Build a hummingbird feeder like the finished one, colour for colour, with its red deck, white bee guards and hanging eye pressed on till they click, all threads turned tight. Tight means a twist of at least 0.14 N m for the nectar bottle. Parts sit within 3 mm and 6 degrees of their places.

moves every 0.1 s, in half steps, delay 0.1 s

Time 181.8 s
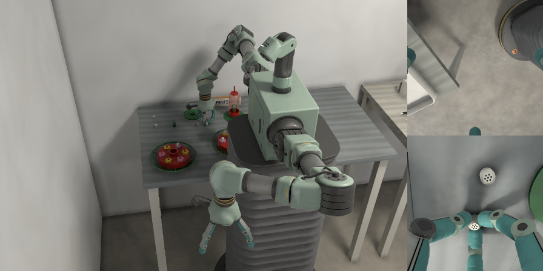C537 R496832713501600500521500598010t500487646i511506646m488507646e539719723 L510758464500600500485500599142t500582647i571459647m429459647e575691439

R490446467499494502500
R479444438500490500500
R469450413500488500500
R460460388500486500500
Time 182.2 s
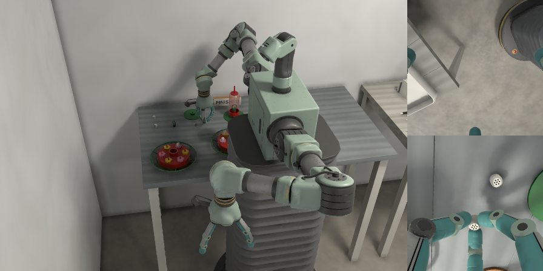C537 R494825707501600500517500598010t500487646i511506646m488507646e542716723 L510758464500600500485500599142t500582647i571459647m429459647e575691439

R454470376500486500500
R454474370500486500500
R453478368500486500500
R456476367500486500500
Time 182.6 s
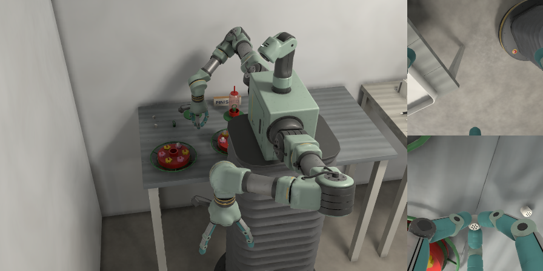C537 R486820687501600500509500600007t500488645i509505645m490506645e535722722 L510758464500600500485500599142t500582647i571459647m429459647e575691439

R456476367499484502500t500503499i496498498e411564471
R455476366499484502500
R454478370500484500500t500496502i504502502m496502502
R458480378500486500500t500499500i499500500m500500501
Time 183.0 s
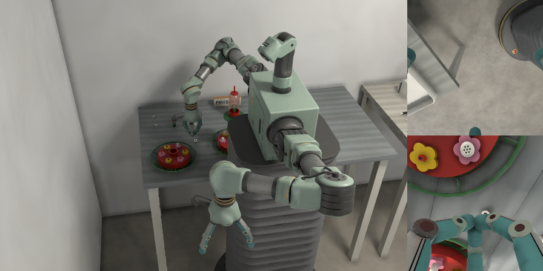C537 R479816665500600500501500600000t500491644i506503644m493504644e522732718 L510758464500600500485500599142t500582647i571459647m429459647e575690439

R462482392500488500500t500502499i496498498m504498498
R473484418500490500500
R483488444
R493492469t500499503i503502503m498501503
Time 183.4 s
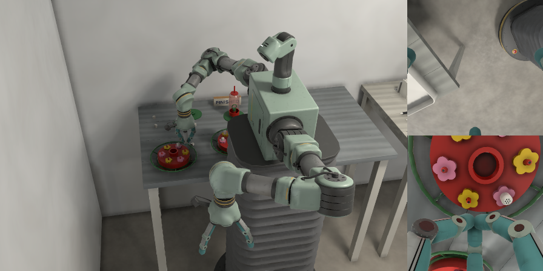C537 R472814649501600500494500600000t500491644i506503644m493504644e507740710 L510758464500600500485500599142t500582647i571459647m429459647e575690439

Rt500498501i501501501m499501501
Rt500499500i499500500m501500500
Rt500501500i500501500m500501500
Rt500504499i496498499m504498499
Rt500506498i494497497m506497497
